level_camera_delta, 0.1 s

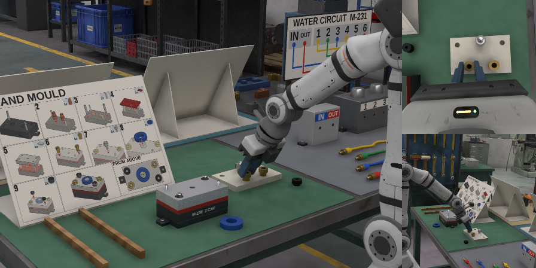R 126 581 1556, -34 85 40, 76 0 65, 24. Base. Camera 624, 0 30 95, 100 -1 0

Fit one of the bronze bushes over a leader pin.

R500497500500500500476 B500500500
